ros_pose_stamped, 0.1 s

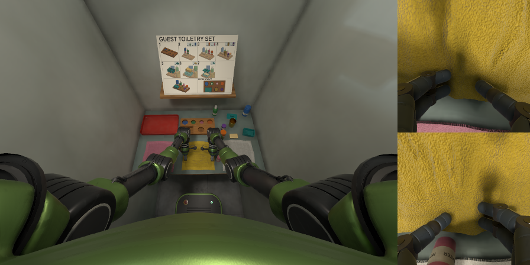R 460 -97 818, 0 0 -100, 100 2 0, 35, tips 0 -25 144, 12 27 146, -12 27 146. L 465 99 818, 0 0 -100, -100 -2 0, 32, tips 0 24 144, 12 -25 146, -12 -25 145. Base. Head 0 60. Camera 101 0 1808, 49 0 -87, 0 -100 0
right_pose: {position: {x: 0.4604, y: -0.0972, z: 0.8185}, orientation: {x: -0.701, y: -0.713, z: -0.001, w: 0.002}}
right_gripper: {position: 0.0353}
right_thumb: {thumb_x: 0.0000, thumb_y: -0.0254, thumb_z: 0.1442}
right_index: {index_x: 0.0115, index_y: 0.0273, index_z: 0.1458}
right_middle: {middle_x: -0.0115, middle_y: 0.0268, middle_z: 0.1458}
left_pose: {position: {x: 0.4647, y: 0.0986, z: 0.8184}, orientation: {x: -0.714, y: 0.701, z: 0.000, w: 0.001}}
left_gripper: {position: 0.0325}
left_thumb: {thumb_x: 0.0000, thumb_y: 0.0243, thumb_z: 0.1437}
left_index: {index_x: 0.0115, index_y: -0.0254, index_z: 0.1456}
left_middle: {middle_x: -0.0115, middle_y: -0.0251, middle_z: 0.1455}
base: {forward: 0.0000, left: 0.0000, turn_left: 0.000}
head: {pan: 0.002, tilt: 1.051}

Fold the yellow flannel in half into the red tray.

right_pose: {position: {x: 0.4594, y: -0.0974, z: 0.8172}, orientation: {x: -0.701, y: -0.713, z: 0.001, w: 0.003}}
right_gripper: {position: 0.0478}
right_thumb: {thumb_x: 0.0000, thumb_y: -0.0327, thumb_z: 0.1453}
right_index: {index_x: 0.0115, index_y: 0.0315, index_z: 0.1466}
right_middle: {middle_x: -0.0115, middle_y: 0.0318, middle_z: 0.1468}
left_pose: {position: {x: 0.4649, y: 0.0987, z: 0.8178}, orientation: {x: -0.714, y: 0.701, z: 0.001, w: 0.001}}
left_gripper: {position: 0.0484}
left_thumb: {thumb_x: 0.0000, thumb_y: 0.0343, thumb_z: 0.1457}
left_index: {index_x: 0.0115, index_y: -0.0324, index_z: 0.1466}
left_middle: {middle_x: -0.0115, middle_y: -0.0321, middle_z: 0.1465}
base: {forward: -0.0001, left: 0.0001, turn_left: 0.000}
head: {pan: 0.004, tilt: 1.051}
